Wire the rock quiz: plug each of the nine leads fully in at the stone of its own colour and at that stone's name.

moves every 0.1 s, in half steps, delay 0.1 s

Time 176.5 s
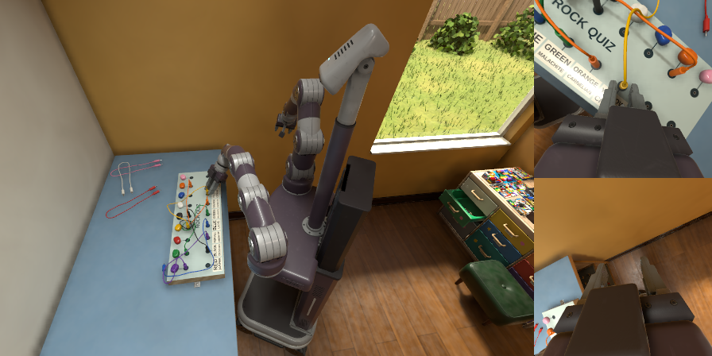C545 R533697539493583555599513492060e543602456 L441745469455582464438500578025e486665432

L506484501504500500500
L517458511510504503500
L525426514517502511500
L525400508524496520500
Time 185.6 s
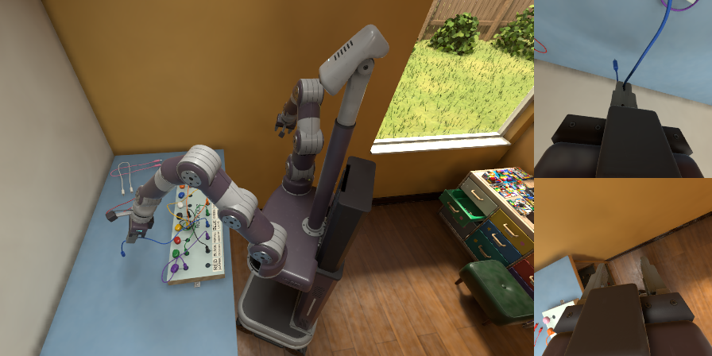C545 R533697539493583555599513492060e543602456 L385712377454587482534499406003e459617373

L465560513
L491552507500498502500
L519542508
L541536513
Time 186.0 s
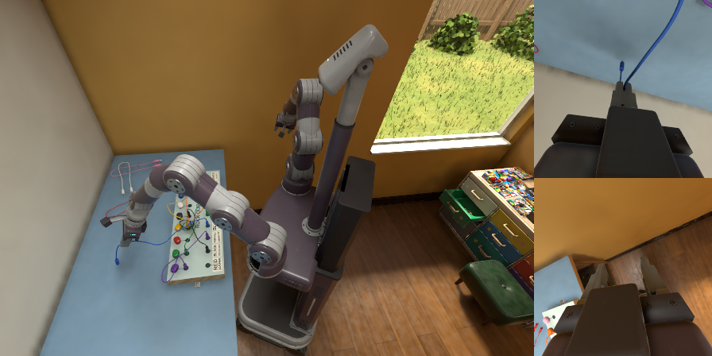C545 R533697539493583555599513492060e543602456 L379723379454587481537500407003e452624375

L552538518
L552544520
L543554514
L533560509
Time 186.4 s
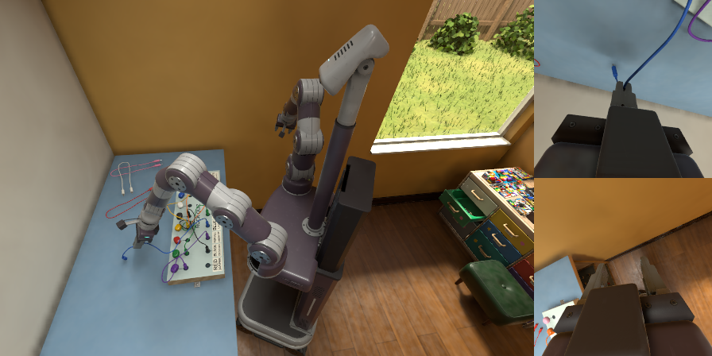C545 R533697539493583555599513492060e543602456 L389733383453586481537500407003e452627380

L520560504
L510554501502500500537
L506534500
hold
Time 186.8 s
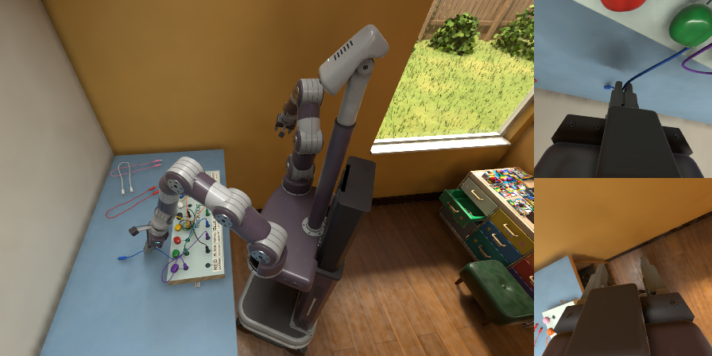C545 R533697539493583555599513492060e543602456 L392746384454587481537500407035e449635383

hold
hold
hold
hold
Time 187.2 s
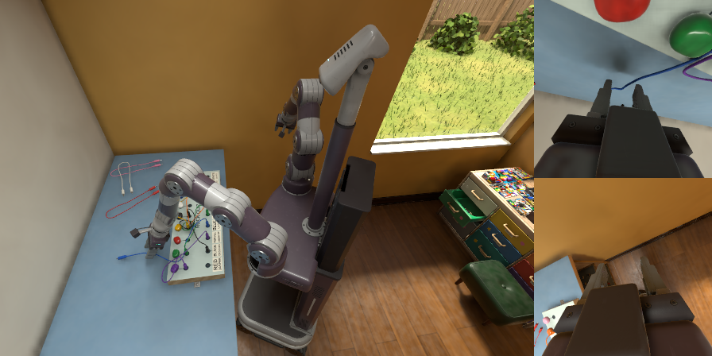C545 R533697539493583555599513492060e543602456 L392746384453587482537500407040e449635383

L498472498500502506500
L492446497501504514504
L466450497496512522500
L438472497490520529517
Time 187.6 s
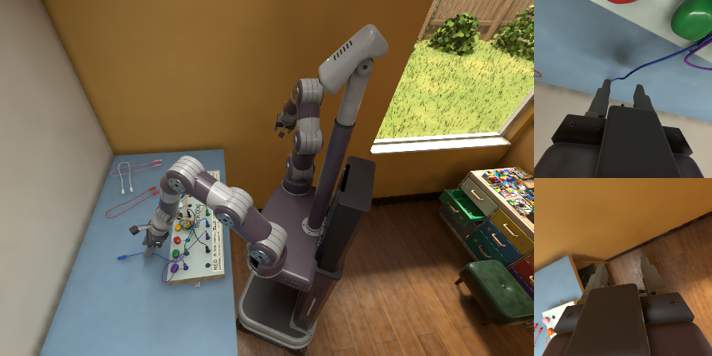C545 R533697539493583555599513492060e543602456 L390739384447583483534503406044e451631382

L415488497487526533500
L405494498489528537500
L405498498493530537500
L416502499495528533500
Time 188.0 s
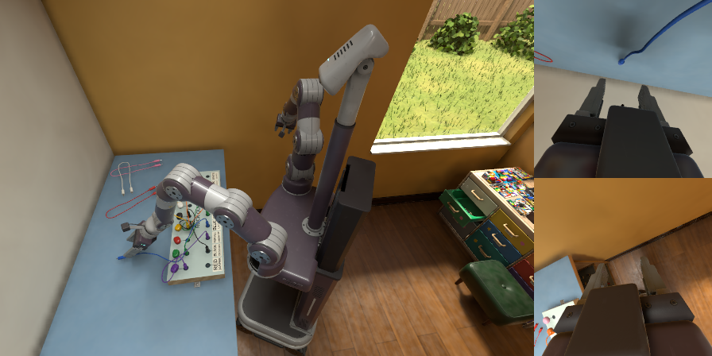C545 R533697539493583555599513492060e543602456 L373737384427567488516501401060e448636380

L446516498498520520500
L474528498499510510500
L492522499
hold
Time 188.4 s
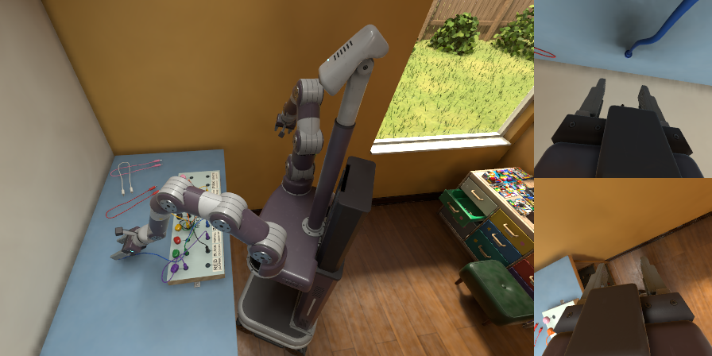C545 R533697539493583555599513492060e543602456 L362741384418557496504500400060e442648377

hold
hold
L502520496500496500468
L500542496500492500500
L500552496500490500500
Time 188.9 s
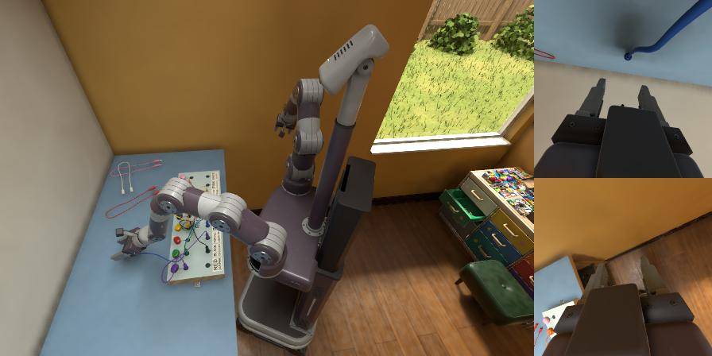C545 R533697539493583555599513492060e543602456 L362744383418557495506500400040e441652378

L502548498500490500500
L504536498
L502526498
L502518498
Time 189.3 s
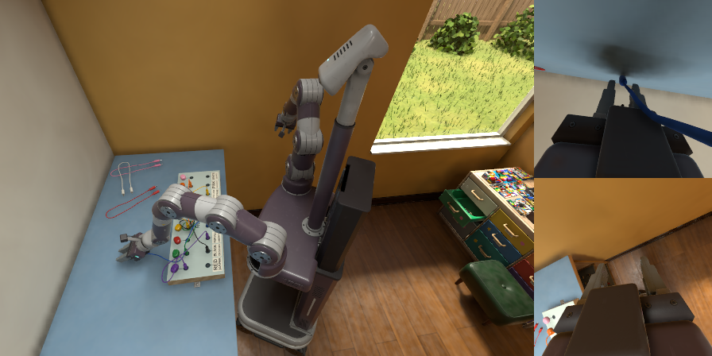C545 R533697539493583555599513492060e543602456 L362753383419557491511500401028e439659379

L502512498
L502508498
L502506498
hold
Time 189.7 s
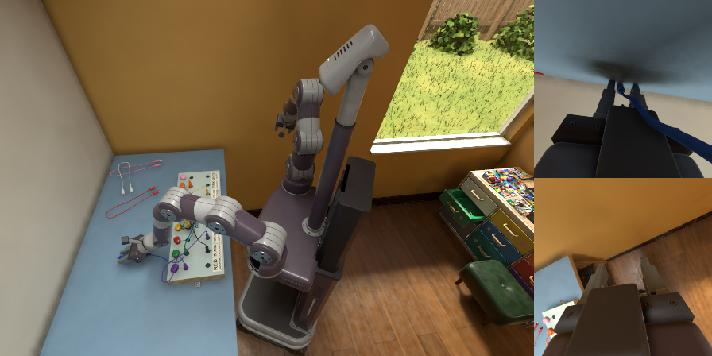C545 R533697539493583555599513492060e543602456 L362756383418557491511500401028e439661379

hold
hold
L504502498501500488500
L506498500502500476500
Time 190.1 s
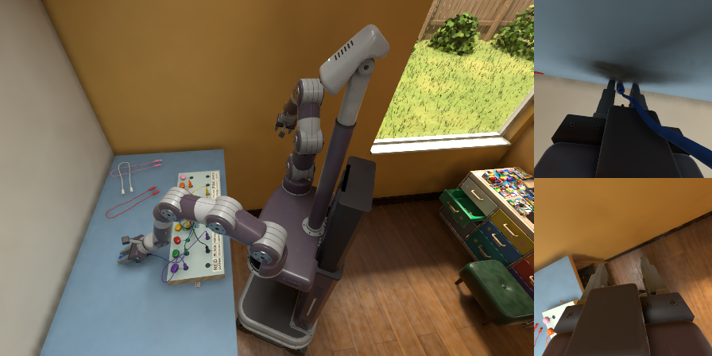C545 R533697539493583555599513492060e543602456 L362756383418557491511500401028e439661379

L508498499504500472500
L510498499504500474500
L508496499504500474500
L506498501504500476500
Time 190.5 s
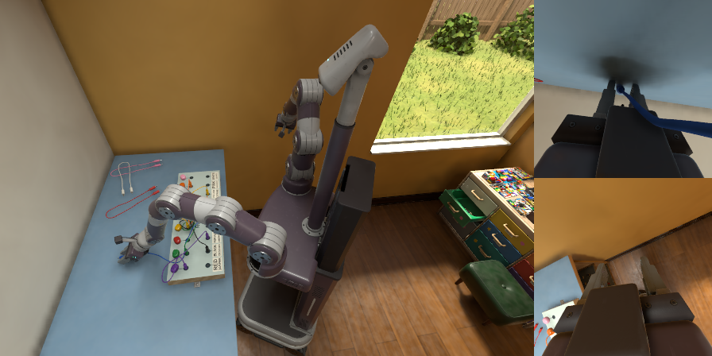C545 R533697539493583555599513492060e543602456 L364756383432572492512500401028e438655377

L504502502503500484500
L502506500
L502504498
hold
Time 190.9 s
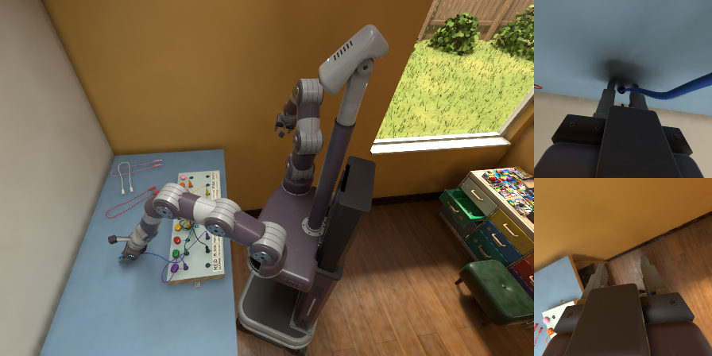C545 R533697539493583555599513492060e543602456 L364757383439579493511500401028e438654377

hold
L502502498500500500472
hold
hold
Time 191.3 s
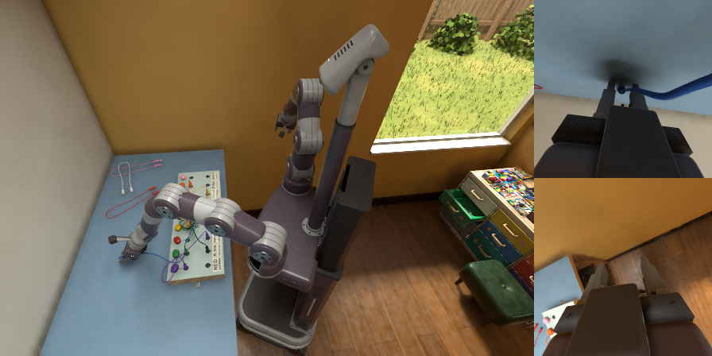C545 R533697539493583555599513492060e543602456 L364757383439579493511500401012e438654377

hold
hold
hold
L504472504496506502500
L509444513488516503500
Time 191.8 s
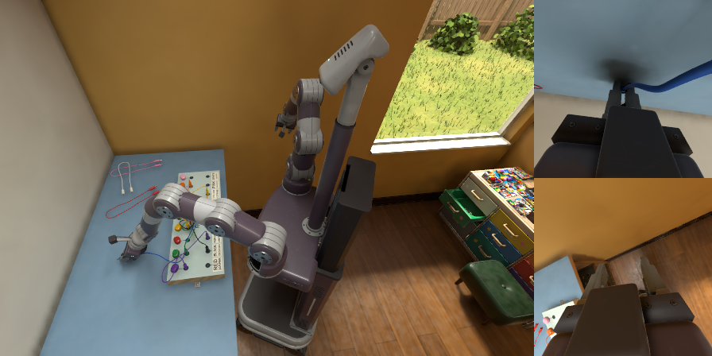C545 R533697539493583555599513492060e543602456 L364755384439579493510499400011e438653377

L519432537474536502500
L533442557460552501500
L538450573454560502500
L539456579454560500500
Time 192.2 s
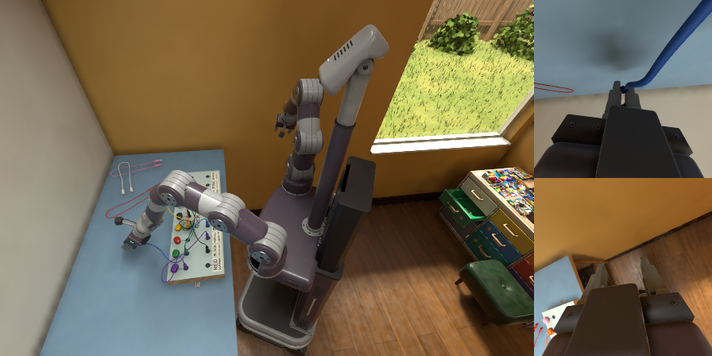C545 R533697539493583555599513492060e543602456 L370743395435576494478474406011e444642383

L537456583454560502500
L539456585456562506500
L537452585457562510500
L535450587457562514500
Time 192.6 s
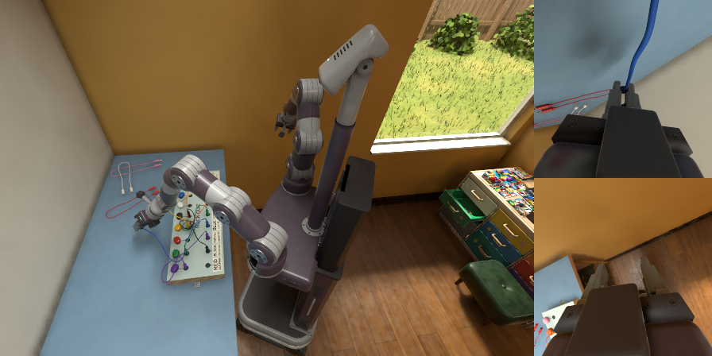C545 R533697539493583555599513492060e543602456 L378734412431572499444445438011e452635392

L536458591455562516500
L536466595455560516500
L536476597455558520500
L537480601456558522500
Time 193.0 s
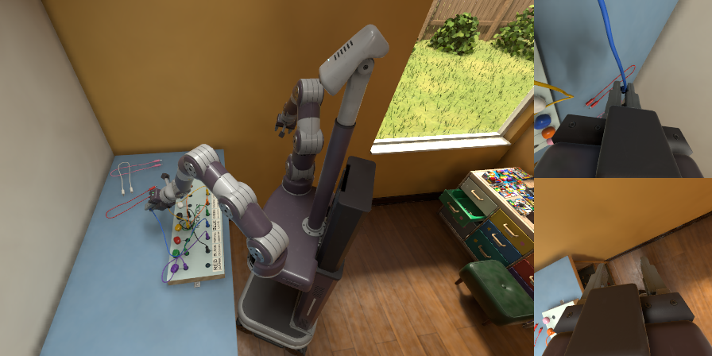C545 R533697539493583555599513492060e543602456 L385726433424565508435425487011e460633401

L539482605456558526500
L541482607456556528500
L545482611454554530500
L549482604452550532500
